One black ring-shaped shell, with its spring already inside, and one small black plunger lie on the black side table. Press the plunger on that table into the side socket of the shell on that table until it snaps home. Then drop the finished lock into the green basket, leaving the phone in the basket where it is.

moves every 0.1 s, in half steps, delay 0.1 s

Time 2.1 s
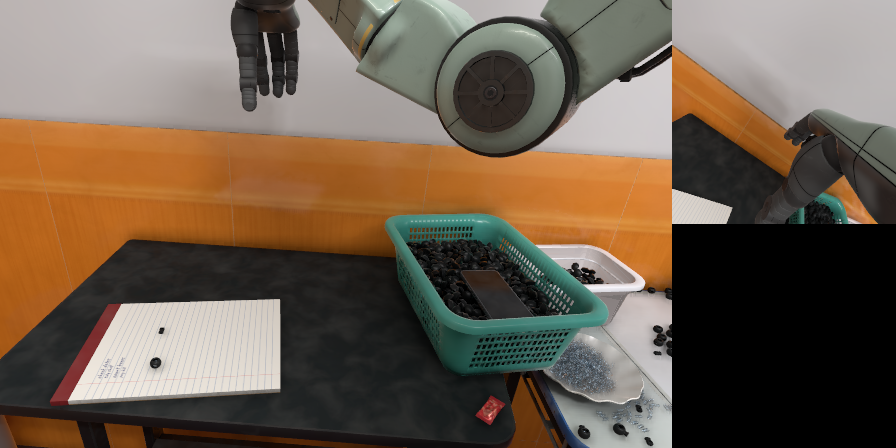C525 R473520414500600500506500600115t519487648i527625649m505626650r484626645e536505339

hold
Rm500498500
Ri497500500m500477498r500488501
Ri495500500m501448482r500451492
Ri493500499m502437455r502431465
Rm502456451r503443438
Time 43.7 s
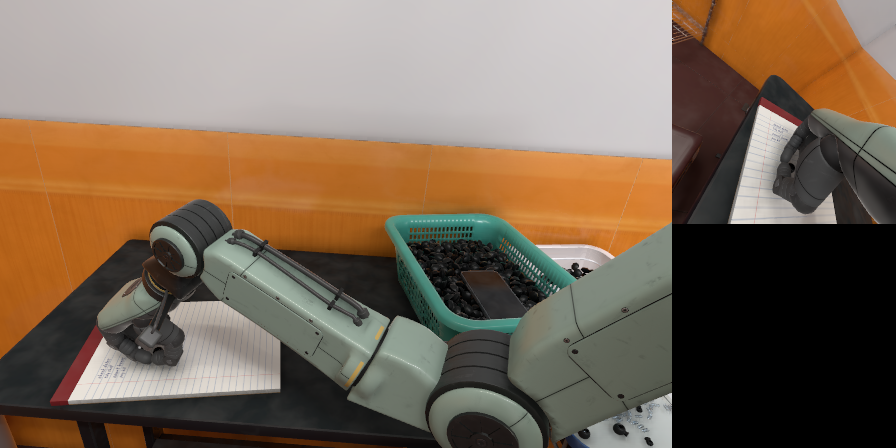C525 R439610369512598518404507528000t522544629i525565632m508553578r487551570e538572321

hold
hold
hold
hold
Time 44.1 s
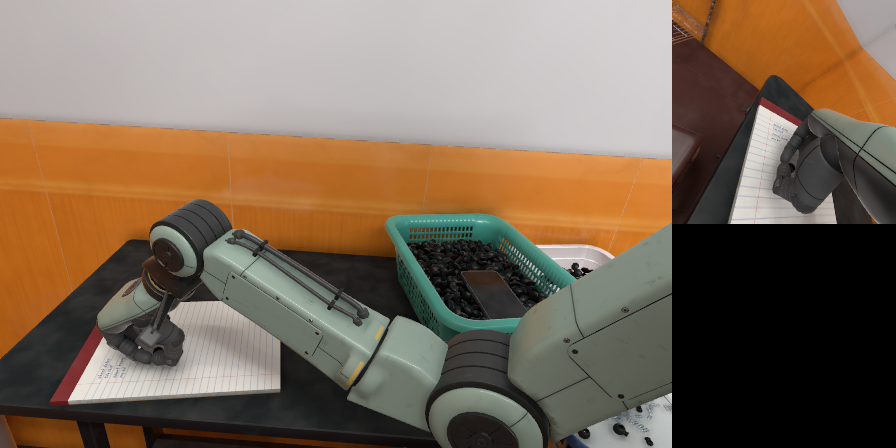C525 R439610369512598518404507528000t522544629i525565632m508553578r487551570e538572321

hold
hold
R500502500
hold
R499500502
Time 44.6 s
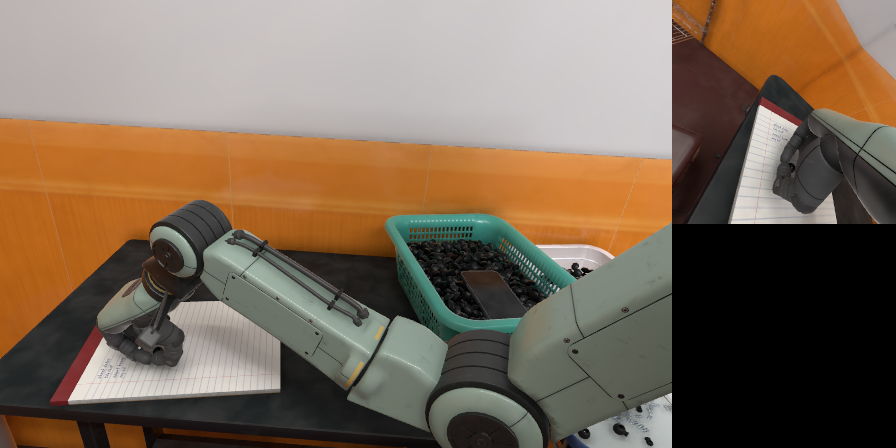C525 R439611369512598518404507528000t522544629i525565632m508553578r487551570e538572321

hold
hold
R502500501
hold
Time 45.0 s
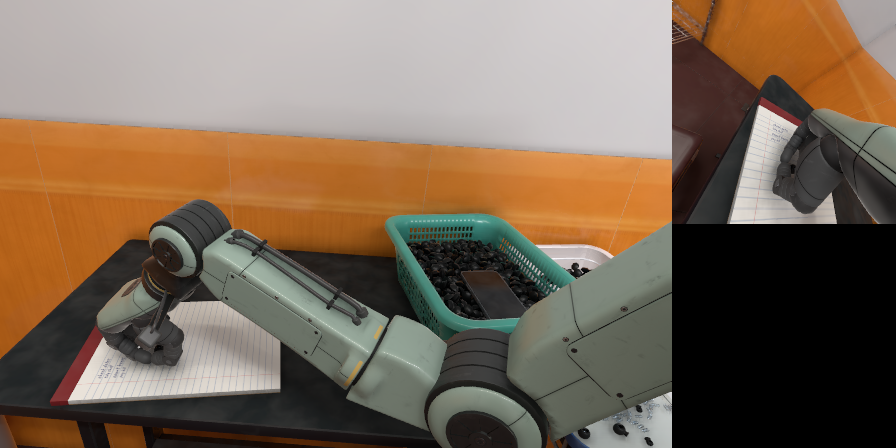C525 R439611369512598518404507528000t522544629i525565632m508553578r487551570e538572322

hold
hold
hold
hold
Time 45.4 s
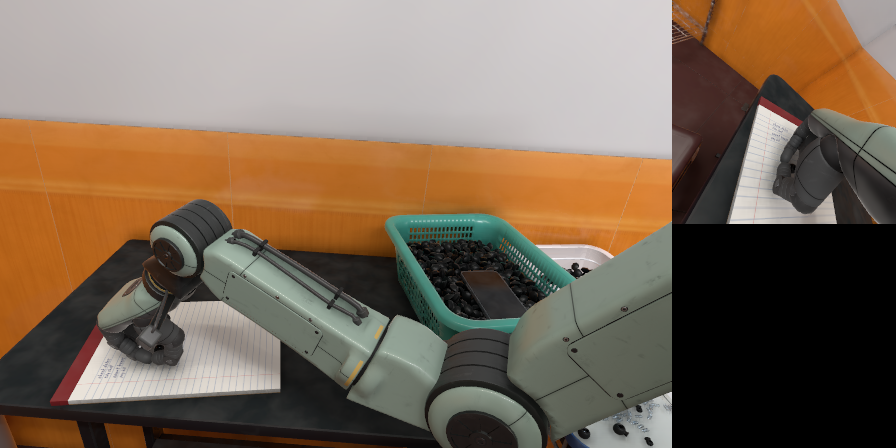C525 R439611370512598518404507528000t522544629i525565632m508553578r487551570e538572322

hold
R503498500506492515500
R504498498512484527500
R508498496514482531500
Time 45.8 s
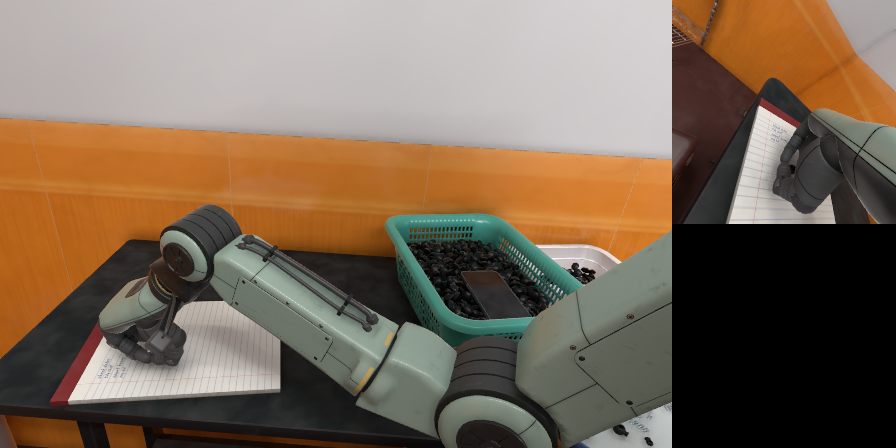C525 R439610370501597523403496523000t522544629i525565632m508553578r487551570e544576320

R507496498514482531500
R506500499512482527500
R503500500512484524500
R502500501506492515500
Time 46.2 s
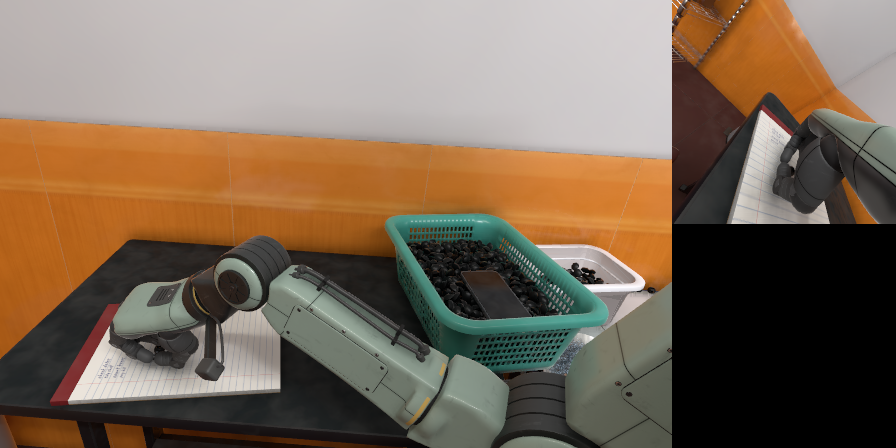C525 R439610369481593530403477510000t522544629i525564632m508553578r487551570e554581317

hold
hold
R501502498500500500500
hold
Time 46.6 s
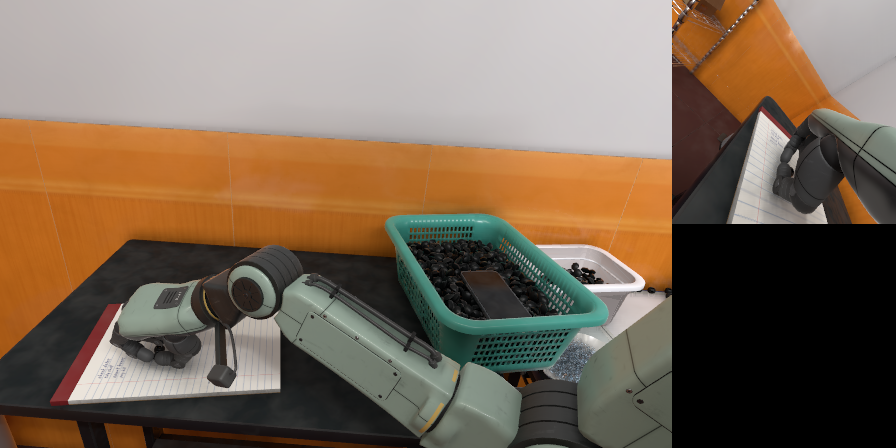C525 R439610369476592531404472507000t522544629i525564632m508553578r487551570e557583316

hold
hold
hold
hold
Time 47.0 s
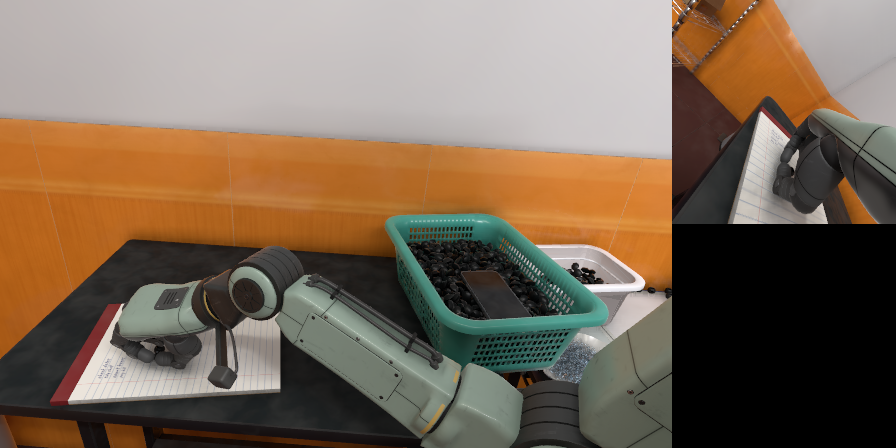C525 R439610369476592531404472507000t522544629i525564632m508553578r487551570e557583316

hold
hold
hold
R499500502500504493500
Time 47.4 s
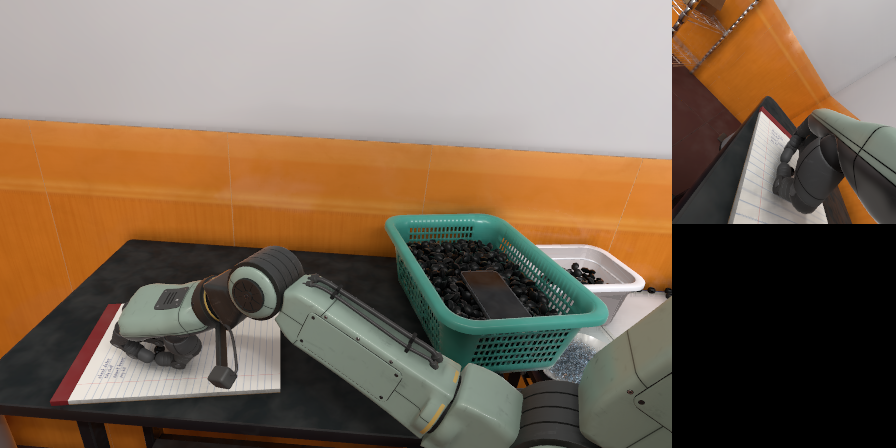C525 R439610369476592531404472507000t522544629i525564632m508553578r487551570e557583316

R496500502501510483500
R494502501500512480500
R496500502500512477500
R496500502500512477500
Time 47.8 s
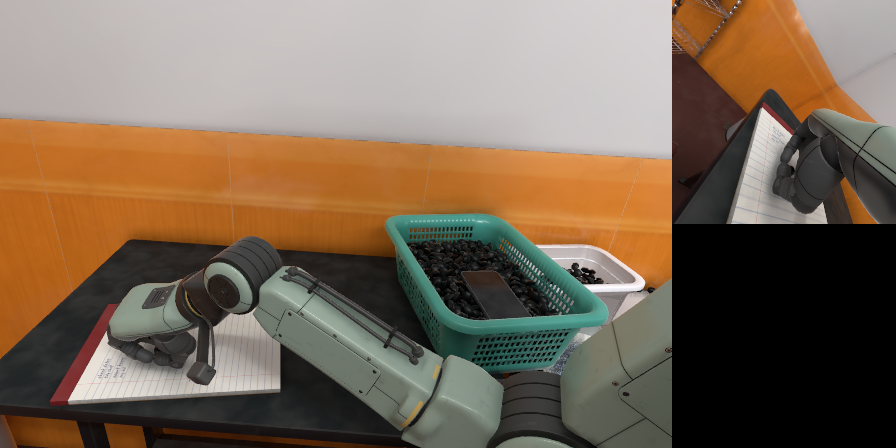C525 R439610370492594533402487515000t522544629i525564632m508553578r487551570e550580317

R496500502500512480500
R497500500501510483500
R499498502500508487500
Rt500504498i501495497
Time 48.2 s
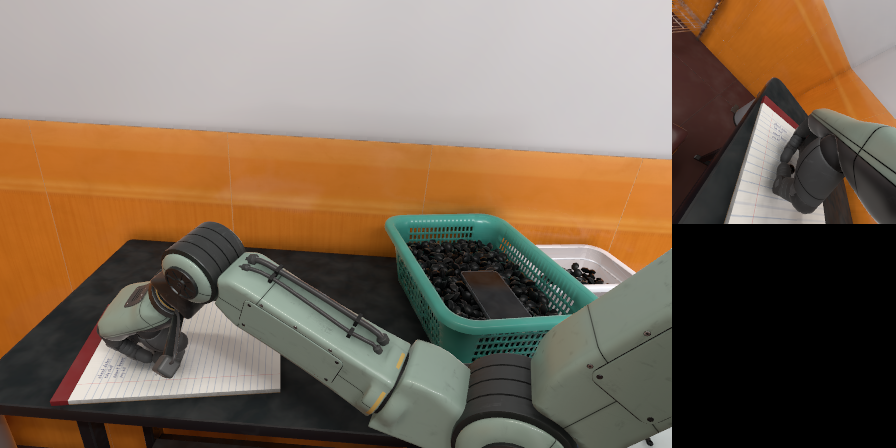C525 R439610370507594533403499523000t522544629i525564632m508553578r487551570e543576318

hold
hold
Rt500503498i501496497
Ri501497498m500500502r500499501
